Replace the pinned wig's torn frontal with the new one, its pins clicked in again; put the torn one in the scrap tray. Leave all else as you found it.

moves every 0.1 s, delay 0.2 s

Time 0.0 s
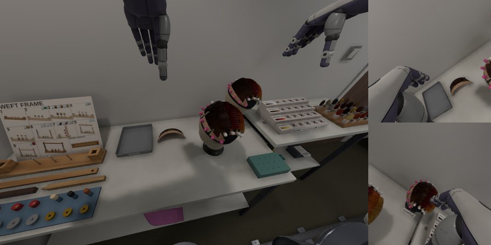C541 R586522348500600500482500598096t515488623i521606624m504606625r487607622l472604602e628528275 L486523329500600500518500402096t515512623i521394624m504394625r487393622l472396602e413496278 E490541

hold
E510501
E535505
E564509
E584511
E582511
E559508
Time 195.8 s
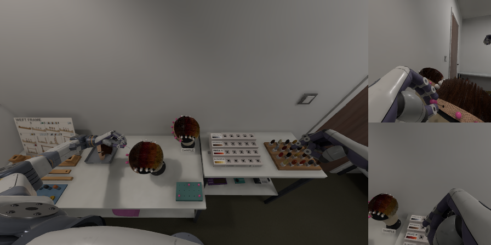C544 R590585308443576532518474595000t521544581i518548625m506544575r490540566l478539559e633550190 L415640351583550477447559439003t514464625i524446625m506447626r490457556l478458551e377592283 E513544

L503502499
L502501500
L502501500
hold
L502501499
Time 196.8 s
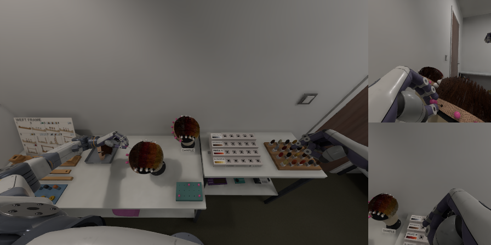C544 R590585308443576532518474595000t521544581i518548625m506544575r490540566l478539559e633550190 L418641351583551478447559439003t514464625i524446625m506447626r490457556l478458551e377592282 E513544

L505503499
L505503498m499508496
L505503498
L505504498
L505503499
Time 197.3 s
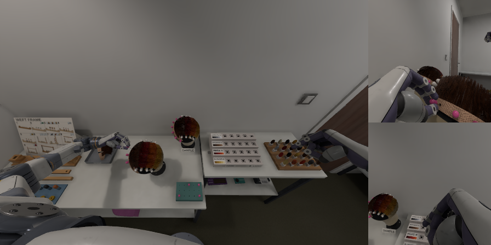C544 R591584308443576532518474595000t521544581i518548625m506544575r490540566l478539559e634550190 L420642350583551478447559439003t514464624i524446625m506447626r490457556l478458551e377592281 E513544

hold
L500499500
hold
hold
hold
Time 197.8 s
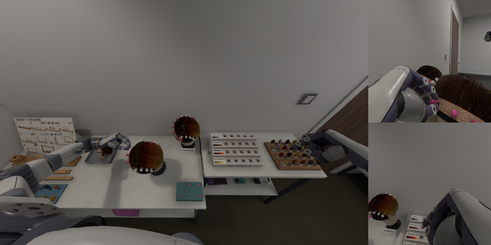C544 R591584308443576532518474595000t521544581i518548625m506544575r490540566l478539559e634550190 L421643350583551478447559439003t514464625i524446625m505448625r490457556l478458551e377592281 E513544

hold
hold
L500500501t500493498i499503499m500504498
L500500501499501499500t500499500i500501500m500501500
L499499501t500502500i500498500m500498500
L497498501t500504500i500496500m500496500
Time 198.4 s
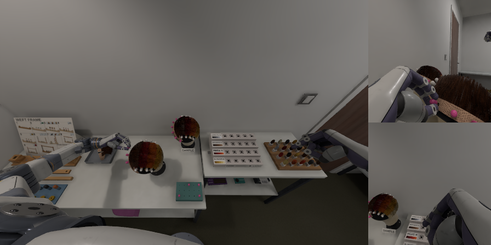C544 R590584308443576532518474595000t521544581i518548625m506544575r490540566l478539559e633550190 L421643350583551477447559439004t514465625i524446625m505447626r490457556l478458551e377593282 E513544

L494496502t500506500i500493500m500491500r500501501l500501501
L491494503i500493500m500490500r500501502l500500503
L491495503t501501500m501494500r500502506l501502505
L493496502i500498500r500501504l500501503
L497498501r500502506l501502505
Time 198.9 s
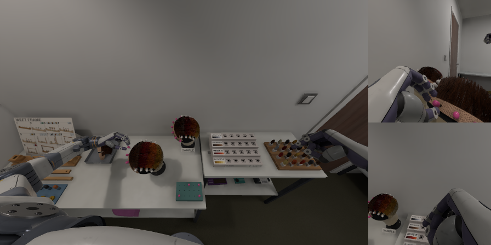C544 R590584308443576532518474595000t521544581i518548625m506544575r490540566l478539559e633550190 L418641351583550477447559439019t514471625i524438625m506437626r490458558l478459554e377592283 E513544

Lr500501505
hold
Ll500500501
Lr500500501l500500501
Lt500494500i500504500m500506500
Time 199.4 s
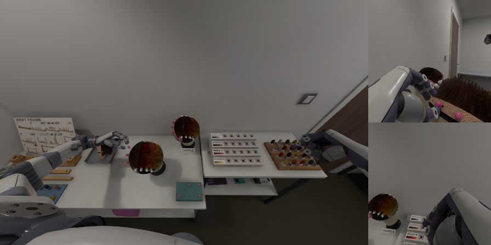C544 R590585308443576532518474595000t521544581i518548625m506544575r490540566l478539559e633550190 L417640351583550476447559439018t515470625i524437625m506437626r490460566l478461559e377592283 E513544

hold
Lt500494499i500505500m500506499
Lt500494499i500505500m500506499
L502502499t500495500i500505500m500505500
L506504497i500505500m500505500
L509506496t500496500i500505500m500504500
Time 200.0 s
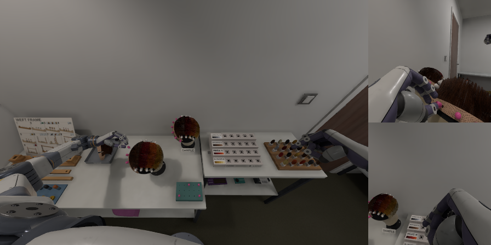C544 R590585308443576532518474595000t521544581i518548625m506544575r490540566l478539559e633550190 L417640351583550477447559439001t515461624i524444625m506446625r490460566l479461560e377592283 E513544

L510506497t500497499i499502499m500502499
L509506497t500492497i499504498m499505498r500500498l500500498
L511507497500500500500t500491497i498505498r500500497
L512506497t500491497m499506498l501500497
L512506497t501490497m500505498r500500497
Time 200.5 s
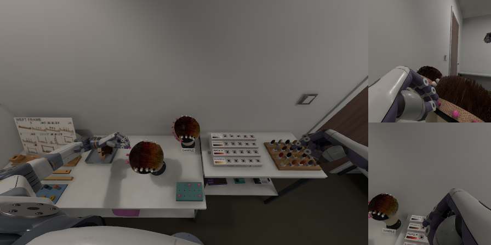C544 R591584308443576532518474595000t521544581i518548625m506544575r490540566l478539559e634550190 L420643350583550477447559439000t515457624i524448625m506449625r490460564l478461558e378593282 E513544

L510505497t501489496i499506498m500505497l501499498
Lt501488496m500506497r500499497l500499498
Lt501488495i498507497
Lt501487495m500507496r500499498l500499498
Lt502486494i498508497m499508496r500499498
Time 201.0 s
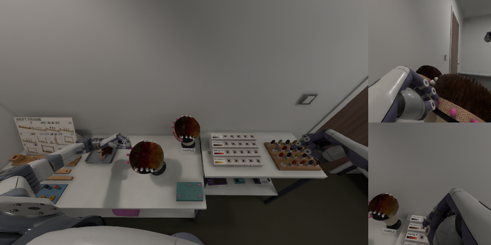C544 R591584308444576532518474595000t521544581i518548625m506544575r490540566l478539559e634550190 L422644350583550477448560439000t515456623i524448625m506450625r490459560l479460555e378593281 E513544

L508503498i498508497
L505500499t501493497i499503499m500502498r500500501l501500501
L501498501t500506500i500493500m501491500l501501504
L497495503t500515501i501488500m501485500r500501506l500501503
L493492503t500516501i500486501m500486501l500500503
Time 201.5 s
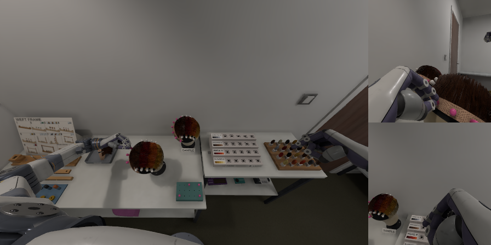C544 R591584308443576532518474595000t521544581i518548625m506544575r490540566l478539559e634550190 L421643350583550477447559439000t515457623i524447625m506449624r490459560l479460555e378593282 E513544

L492484502501499500500t500513501i500491500r500501505l500500502
L495476501503497500500t500505501l500500502
L510468496504495500500t500501500m500499500
L527465490505493500500l500501501
L542465485506493501500
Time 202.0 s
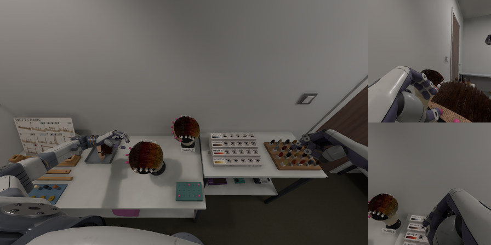C544 R591584308443576532518474595000t521544581i518548625m506544575r490540566l478539559e634550190 L420635350584551481449561439023t515473625i524434625m506435625r491460566l479460559e373586278 E513544

L550468482506493501500
L554473481506494501500
L556478481506494502500
L557484481507495503500
L558489480507495504500
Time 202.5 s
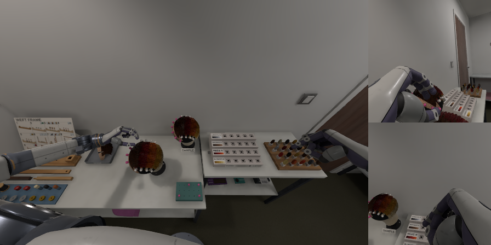C544 R590585308443576532518474595000t521544581i518548625m506544575r490540566l478539559e633550190 L443620343584554496454566440023t515472624i524434625m506435625r491460566l479461559e364567271 E513544

L558496480507496505500
L559502480507497507500
L558510481506498509500
L556517482505499511500
L552526483504500513500
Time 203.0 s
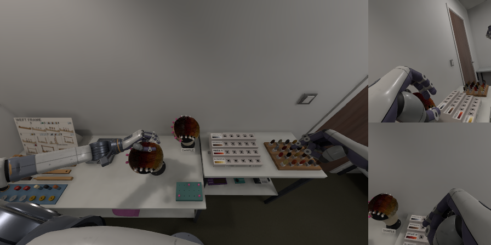C544 R590584308443576532518474595000t521544581i518548625m506544575r490540566l478539559e633550190 L471620333578562507451568445023t515472624i524434625m506435625r491460566l479461559e365573271 E513544

L549533484504501515500
L544540486503501516500
L539545488501501517500
L533550490500502518500
L529553491499502519500
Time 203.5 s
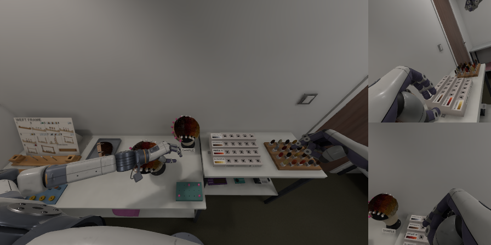C544 R590584308443576532518474595000t521544581i518548625m506544575r490540566l478539559e633550190 L494637326561579510435556449023t515472624i524434625m506435625r491460566l479461559e375591280 E513544

L524556492499502519500
L521558493498501519500
L516559494498501519500
L514559495498501518500
L510558497498501517500
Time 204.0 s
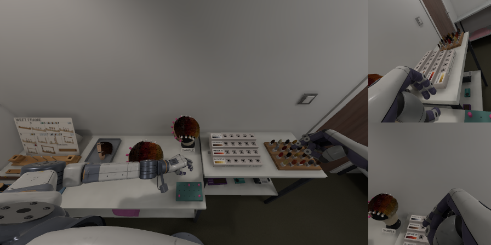C544 R590585308443576532518474595000t521544581i518548625m506544575r490540566l478539559e633550190 L504665322533594507420532450023t515472624i524434625m506435625r491460566l479461559e391603292 E513544

L508556498498501516500
L505551499498500515500
L503545499499500513500
L501538499499500508500
L500532499499500504500
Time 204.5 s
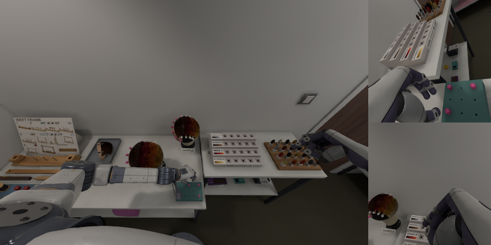C544 R590585308443576532518474595000t521544581i518548625m506544575r490540566l478539559e633550190 L507691321508600503414509450023t515472624i524434625m506435625r491460566l479461559e406612297 E513544

L500524500
L500517500
L500509500
hold
hold
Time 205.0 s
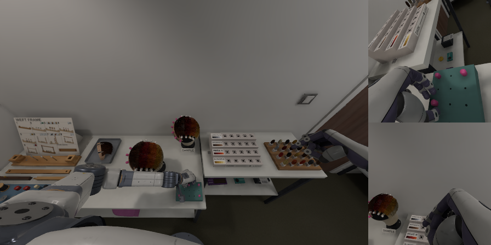C544 R590585308443576532518474595000t521544581i518548625m506544575r490540566l478539559e633550190 L507702321505600502413505450023t515472624i524434625m506435625r491460566l479461559e411616295 E513544

hold
Lt500496500i500504500m500505500
hold
Lt500495500i500504500m500505500
Lt500496500i500504500m500505500
Lt500496500i500504500m500505500
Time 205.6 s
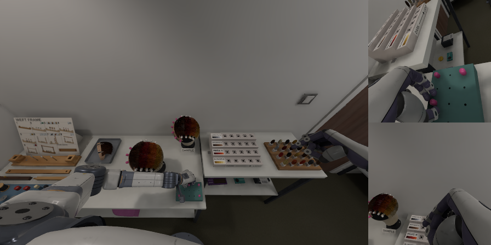C544 R590584308443576532518474595000t521544581i518548625m506544575r490540566l478539559e633550190 L507702321505600503413505450016t515469624i524438625m506439625r491460566l479461559e411616295 E513544

Lt500496500i500504500m500505500
Lt500495500i500505500m500505500
Lt500495500i500505500m500505500
Lt500500499i499505500m500500499
Lt500500499i499505500m500499499
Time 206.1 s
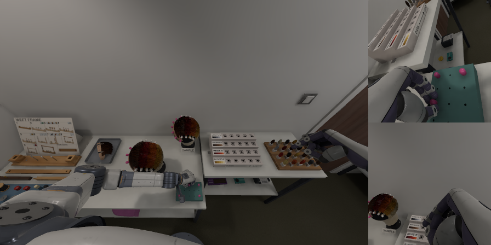C544 R590584308443576532518474595000t521544581i518548625m506544575r490540566l478539559e633550190 L507702321505600503413505450006t515466625i524444625m506445626r491460566l479461559e411616295 E513544

Lt500493498i499501499m500504498r499500499
Lt501491498r500500497l500500498
Lr500500497
L500499500t501490498i499503499m499505498r500500497l501500497
L500496500i499504499m499506498r500500497
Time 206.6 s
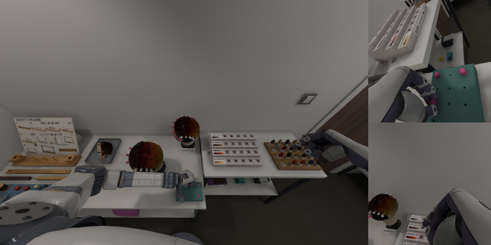C544 R590584308443576532518474595000t521544581i518548625m506544575r490540566l478539559e633550190 L507702321505600503413505450005t516464624i524445625m507445626r490460564l479461558e411617295 E513544

L500492500r500500497l501499498
L500488500t500491497i499505498r500500497l501499498e496493506
L499483500r500500497l500500498
L499476500t499491497l500500498
L495471496502500498500i499504499r500499498l500500498
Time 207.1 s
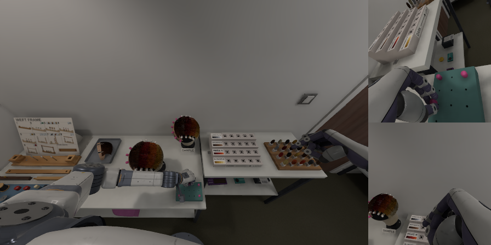C544 R590585308443576532518474595000t521544581i518548625m506544575r490540566l478539559e633550190 L507698321505600503414505450004t516464625i524445625m506446626r490460560l479460554e410614297 E513544

L486468490506498494500
L474469482509497490500
L464471476511496486500t500490497m500506497r499499499l500499499
L460476476512495486500t500489497i499505498m500507497e451492439
L461481478511495487500t500488496m500507496r500499499l500499499e459490439
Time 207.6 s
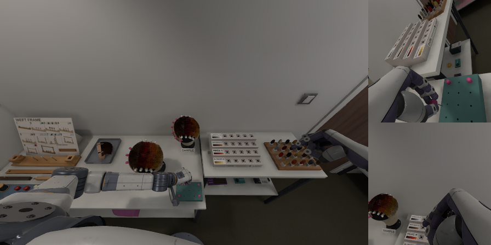C544 R590585308443576532518474595000t521544581i518548625m506544575r490540566l478539559e633550190 L499683315516598513417520449004t515464625i523445626m506446626r490459558l479460552e394611285 E513544

L466485481510496488500r500499499l500499499e468491439
L470488484508498490500e476493439
L475491487507498492500r500499499e485497441
L479493491506498493500e495501441
L481494491505498493500e505506430
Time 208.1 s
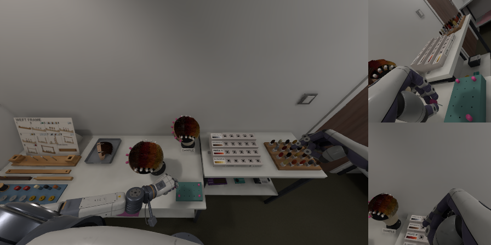C544 R590584308443576532518474595000t521544581i518548625m506544575r490540566l478539559e633550190 L484675308532590529426543449003t515464625i524446625m507446626r490458556l478458551e379607257 E513544

L482494492505499494500t500490496i499504498m499506497
L477495491505498494500t499491498i499503499m499506498e545517395
L470494490506497494500t499490497e557512400
L464492489508496492500t500489496i499504498m500506497e556504419
L463489490509496490500t500488496i499506498m500507496e546499444
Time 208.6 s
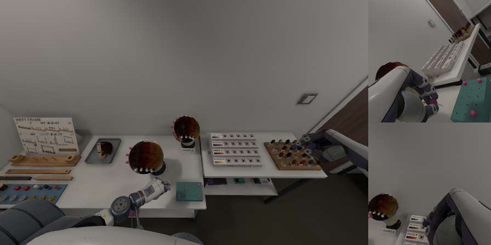C544 R590584308443576532518474595000t521544581i518548625m506544575r490540566l478539559e634550190 L474672304541583537433555451004t515464625i523445625m506446626r490457556l478458551e392612215 E513544

L458488491511496487500
L452486491512495486500i499505498
L449485492513495485500
L450485494513495485500
L452486498513495484500
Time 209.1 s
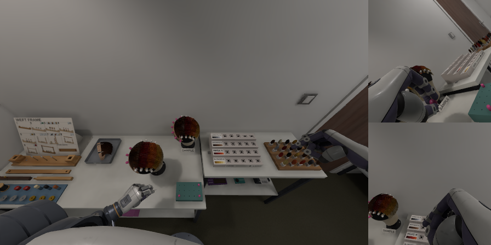C544 R590585308443576532518474595000t521544581i518548625m506544575r490540566l478539559e633550190 L453665299553565554450576458003t515464624i524446625m507446626r490457556l478458551e410611196 E513544

L453487502513495484500
L456488507513495484500
L458488510513496484500e502519522
L463489513512496485500
L468491516512496486500
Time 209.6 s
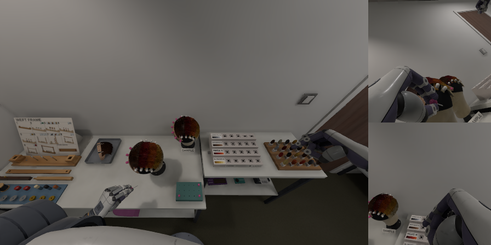C544 R590585308443576532518474595000t521544581i518548625m506544575r490540566l478539559e633550190 L431657300561536570475593473003t515464624i524446625m507446626r490457556l478458551e413617200 E513544

L476493518511496487500
L485495520509497489500
L495498521506498492500t500490497i499503499m499506497
L502500520504499495500t500491498m499506498
L507501516502499497500
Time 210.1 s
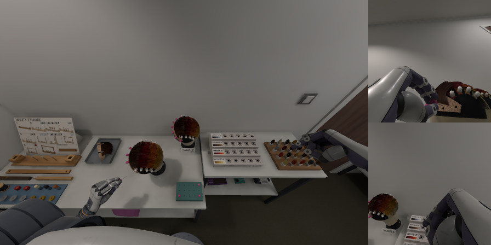C544 R591584308443576532518474595000t521544581i518548625m506544575r490540566l478539559e633550190 L420653309562512578496599489003t515464624i524446625m506446626r490457556l478458551e414625213 E513544

L508501512
hold
L502501503
hold
L500500500
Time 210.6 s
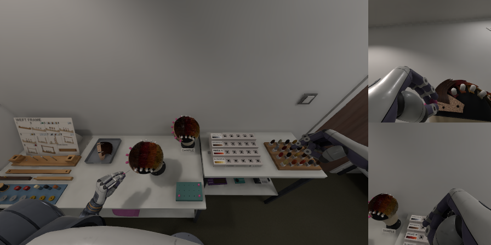C544 R590585308443576532518474595000t521544581i518548625m506544575r490540566l478539559e633550190 L422654314561508579498600491003t515464625i524445625m506446626r490457556l478458551e415627217 E513544

hold
L501500501500499501500
L502500502499497502500
L503500503
L503500503
hold
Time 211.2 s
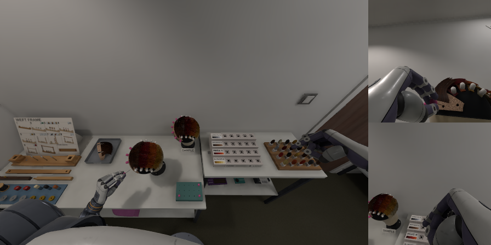C544 R590585308443576532518474595000t521544581i518548625m506544575r490540566l478539559e633550190 L423654314559510580497599489003t515464625i524445625m506446626r490457556l478458551e416627216 E513544

L502500502
L501501502
hold
L501500501
L502500501
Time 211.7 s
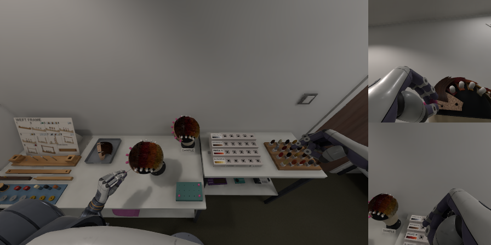C544 R590585308443576532518474595000t521544581i518548625m506544575r490540566l478539559e633550190 L424654316559510580497599490003t515464625i524445625m506446626r490457556l478458551e416628216 E513544

L502501502
L502501504
L503501504t499491497i500503499
L504500504
L504501504
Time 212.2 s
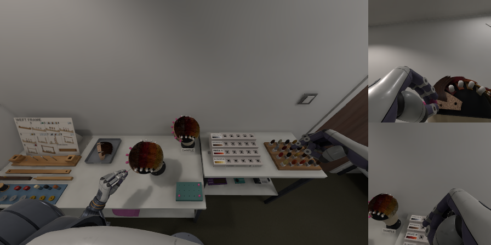C544 R590585308443576532518474595000t521544581i518548625m506544575r490540566l478539559e633550190 L425654317559510580497599490003t515464625i524445625m506446626r490457556l478458551e417628217 E513544

L503501505
L503501505
L504501505t499490497i499503499m500506497
Lt500489496i499504499m500507496
L502500502t500488496
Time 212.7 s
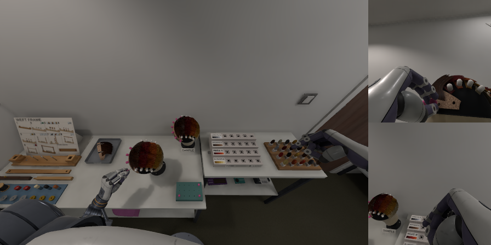C544 R591584308443576532518474595000t521544581i518548625m506544575r490540566l478539559e634550190 L426654319559510580497599490003t514464625i524446625m506446626r490457556l478458551e417629218 E513544

hold
hold
L500500500
hold
hold
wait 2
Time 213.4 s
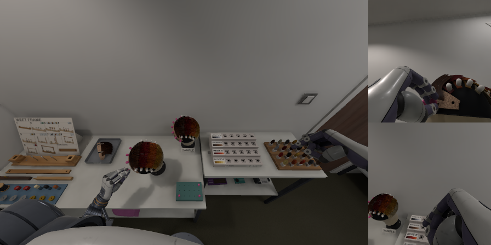C544 R590584308443576532518474595000t521544581i518548625m506544575r490540566l478539559e633550190 L426654319559510580497599490003t515463624i524446625m506446626r490457556l478458551e417629218 E513544

hold
L500501501500501499500t500494498i499502499m500504498
L500501501501502499500t500501500i500501500m500501500
L499500499501502499500t500502500i500498500m500498500
L498499497t500504500i500496500m500496500
L496499494t500506500i501491500m500491500r500501502l500501501
L494499492i500492500m500491500r500503503l501503503
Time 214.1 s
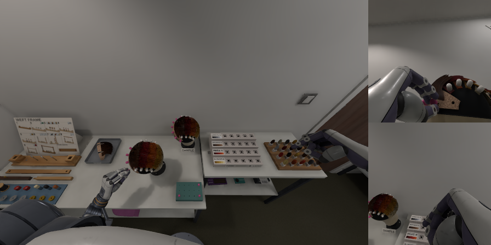C544 R590585308443576532518474595000t521544581i518548625m506544575r490540566l478539559e633550190 L426654318561509579498600490008t515466625i524444625m506444626r490457556l478458551e417629219 E513544

L493499492t500501500i499496500m500495500r500502506l501502505
L494499494m500500499r500501504
L497499497r500500503l500500502
L499499499r500500502l500500502
Lr500500502
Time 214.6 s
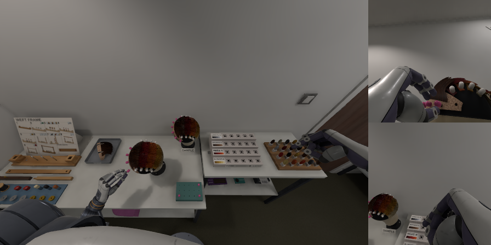C544 R590584308443576532518474595000t521544581i518548625m506544575r490540566l478539559e633550190 L424654316561509579498600490017t515469625i524437625m506437625r490460562l479461556e416628218 E513544

Lr500500502l500500502
Lr500500502l500500502
Lt500494500i500505500m500504500r500500502
hold
Lt500494500i500505500m500504500
Lt500494500i500505500m500504500
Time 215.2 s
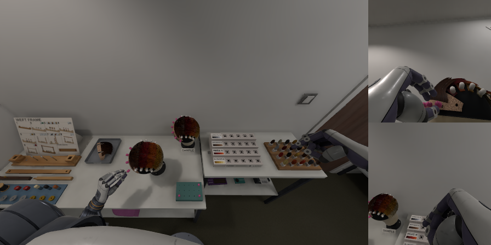C544 R590585308443576532518474595000t521544581i518548625m506544575r490540566l478539559e633550190 L424654315561509579498600490010t515465625i524441626m506440625r490460566l478461559e415628217 E513544

L502501502t500495500i500505500m500504500
L505501506t500495500i500506500m500504501
L507502509m500505500
L507502509m500503500
L507502508t501494498i499504499m500503499
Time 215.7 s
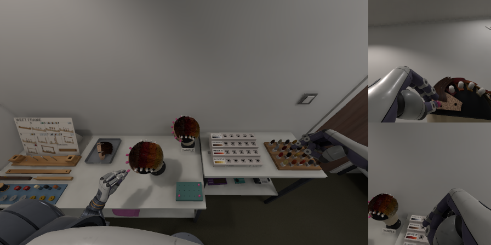C544 R590584308443576532518474595000t521544581i518548625m506544575r490540566l478539559e633550190 L425654317561509579498600491000t515458625i524448626m506446626r490460566l478461559e416629219 E513544

L507501509t502486494i498507497m500506496r500500498l501500498
L508501510t503479490i497511495m499509494r500500497
L508502510500501500500t503479491m499510494l501499497
L508501508r500500497
Lt503482492r500500497l500500498
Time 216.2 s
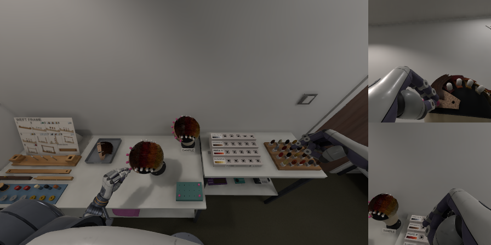C544 R591584308443576532518474595000t521544581i518548625m506544575r490540566l478539559e634550190 L427655320561509579498600491000t514454623i524449625m506447624r491460563l479461557e417630221 E513544

Ll500500498
Lr500500497l500500498
Ll500499498
L506500506i497510496m499508496
L503499502t502491496i498504498m500503498r500500501l501500500
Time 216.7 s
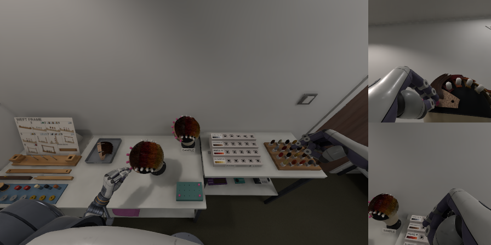C544 R591584308443576532518474595000t521544581i518548625m506544575r490540566l478539559e634550190 L427655321561509579498600491000t514454623i524449625m506447624r491460559l479460553e417630222 E513544

L500498498t501506500i501494500m500494500r500500502l500500502
L497497494t501517501i500489500m501488501r499499505l500501506
L494497490t501518501i501487501m501488501l500501505
L492497483498500502500t500515501i500490500r500500504l500501504
L494496478497501504500t500506501r500500502
L505496476494503508500t500501500r500500502
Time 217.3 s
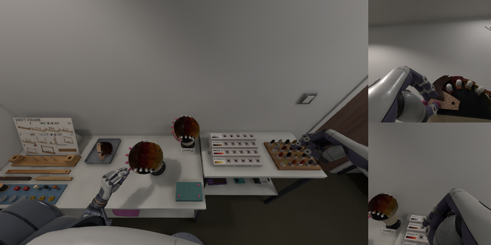C544 R590585308443576532518474595000t521544581i518548625m506544575r490540566l478539559e633550189 L425654318561509578498600491014t515467624i524439626m506437625r490459563l479461558e415629219 E513544

L519497477491504511500t500499500
L534499479488504514500e500478463
L543501482487505515500e503479466
L549503486487505515500e502480472
L552505490487505515500e499482478
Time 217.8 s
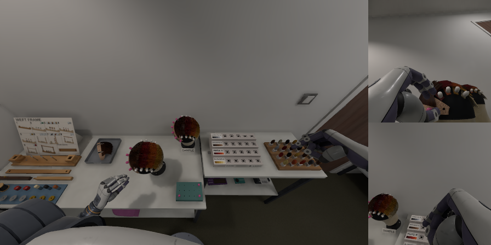C544 R591585308443576532518474595000t521544581i518548625m506544575r490540566l478539559e634550190 L433654306562530573480595477023t515472624i524434625m507434625r490460566l478461559e414619202 E513544

L555508494487505515500
L557510498487505515500
L557512502487506515500
L558513504487506515500
L557515507487505516500
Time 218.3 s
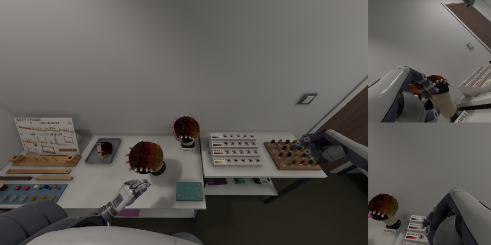C544 R590585308443576532518474595000t521544581i518548625m506544575r490540566l478539559e633550190 L459658302556560558455580461023t515472624i524434625m507434625r490460566l478461559e410612197 E513544

L556516509488505515500e448506564
L545514509491504512500e443503584
L534510508493503508500e446496599
L524509507494502506500e460491599
L519511507494502507500e480493585
